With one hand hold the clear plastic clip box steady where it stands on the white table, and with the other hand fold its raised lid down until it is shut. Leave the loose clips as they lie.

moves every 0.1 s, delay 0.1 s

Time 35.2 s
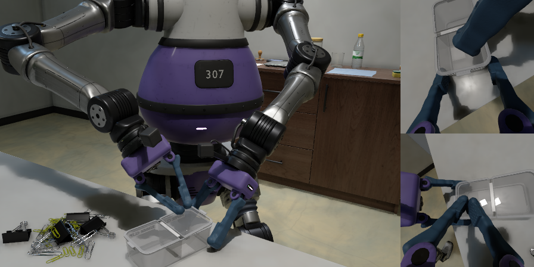C518 R494581391561571463421550465000e400519459 L499592392445571455437500578068e566530484

R500504500
R500504500
hold
hold
R499497500 L499500500500500500528
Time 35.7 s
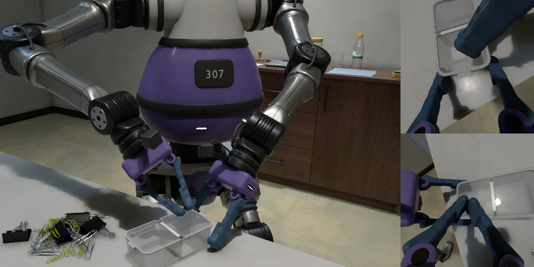C518 R494581391561570463421550465000e400520459 L499592392445571455437500578068e566530484

R497490501
R491481503
R483477505 L502498501
R479473506 L505491504
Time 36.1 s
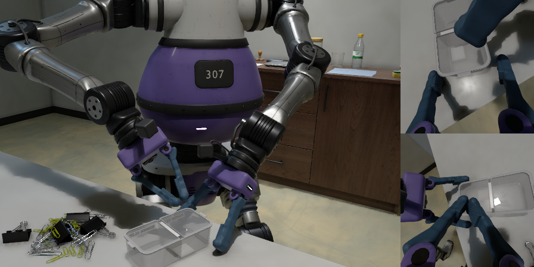C518 R490574393560571463421550465000e395516461 L499592392445571455437500578096e567530484

R478471506500500500540 L510482507
R478472506500500500540 L516472512
R480474506501499500540 L519465515
R484479505501499500540 L519464516
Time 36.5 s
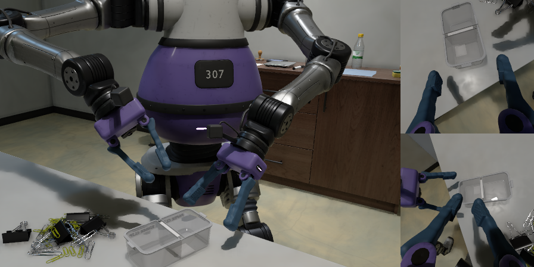C518 R480562395560571463421550465040e386510466 L505580396445570455437501577096e584524483

R488485504500500500530 L516468514
R493491502 L512477510
R496495501 L507486506
L503493502
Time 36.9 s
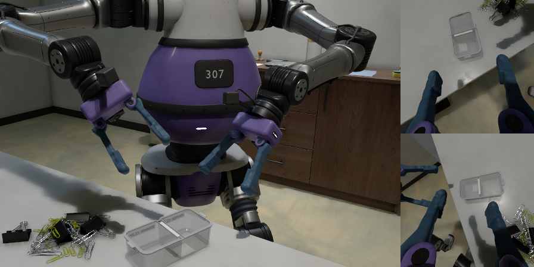C518 R477557397560571463421550465070e383508469 L511569401445570455437501577096e594518484

hold
hold
hold
hold
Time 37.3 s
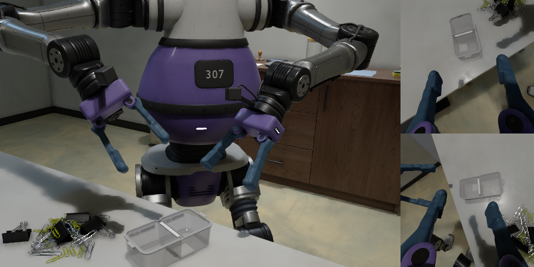C518 R477557397560571463421550465070e383508469 L511569401445571455437500578096e595518485

hold
hold
hold
hold
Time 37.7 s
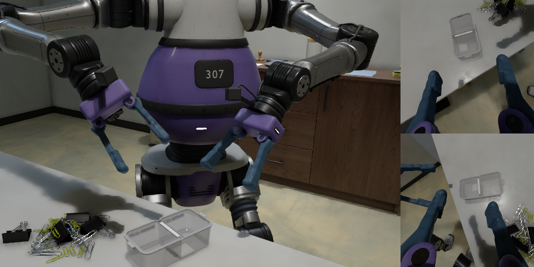C518 R477557397560571463421550465070e383508469 L511569401445571455437500578096e595518485

hold
hold
hold
hold
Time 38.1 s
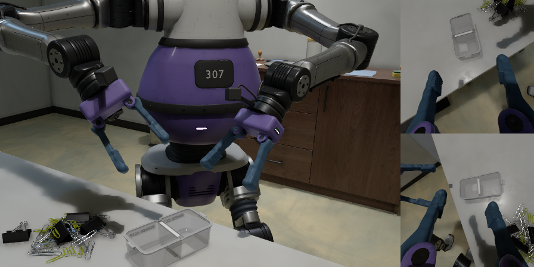C518 R477557397560571463421550465070e383508469 L511569401445571455437500578096e595518485

done
